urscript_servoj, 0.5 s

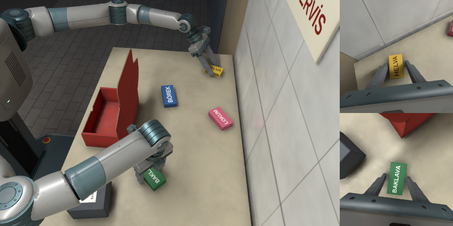R joints 91 37 -91 81 -81 90 -92, 676 -238 21, -10 10 -99, 70 71 0, 73. L joints 81 39 -78 58 81 -54 -3, 905 359 25, 58 -20 -79, -35 -93 -2, 65. Torso joints 535. Base. Camera 773 -647 815, -5 66 -75, 100 9 1
servoj([1.5947, 0.6493, -1.5836, 1.4146, -1.4162, 1.5781, -1.5976]) # right
rq_move(109) # right
servoj([1.4221, 0.6807, -1.3561, 1.0115, 1.4190, -0.9451, -0.0596]) # left
rq_move(125) # left
set_torso([0.535])
set_base([0.000, 0.000, 0.0000])

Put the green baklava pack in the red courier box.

servoj([1.5947, 0.6482, -1.5837, 1.4129, -1.4155, 1.5797, -1.5982]) # right
rq_move(127) # right
servoj([1.4229, 0.6789, -1.3546, 1.0056, 1.4227, -0.9479, -0.0653]) # left
rq_move(137) # left
set_base([0.000, 0.000, -0.0001])
